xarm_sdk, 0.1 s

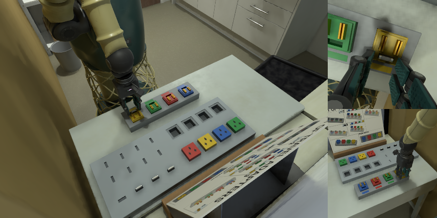R 525 -150 68, 0 0 -100, -3 -100 0, 37. Camera 1062 -315 705, -55 32 -77, 55 84 -4
arm.set_servo_cartesian([525.4, -150.0, 68.4, 179.9, 0.3, -1.8])
arm.set_gripper_position(283)

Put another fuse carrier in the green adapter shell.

arm.set_servo_cartesian([527.6, -151.0, 83.2, 179.8, 0.3, -1.8])
